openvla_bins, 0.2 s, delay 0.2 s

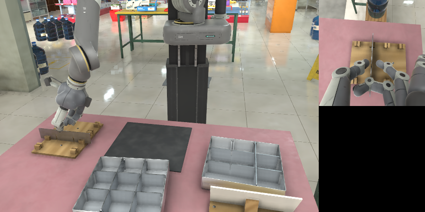R -344 64 965, -41 76 50, 23 -44 87, 18, tips 0 -19 175, 30 123 159, 0 22 178, -30 -25 119. Camera 1350, -4 -90 -44

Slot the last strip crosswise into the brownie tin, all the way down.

128 128 128 129 129 127 30 128 128 128 128 128 128 128 128 128 128 128 128
